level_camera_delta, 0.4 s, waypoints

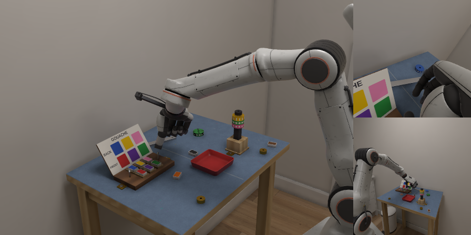R -75 680 1267, -28 96 5, 20 0 98, 22, tips 24 36 155, 24 97 157, 9 62 105, -14 58 93, -31 56 85. Camera 739, -1 42 91, 100 3 0

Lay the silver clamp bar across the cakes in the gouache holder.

R505509579500445497501t500500500i500501500m500500500r500500500l500500500
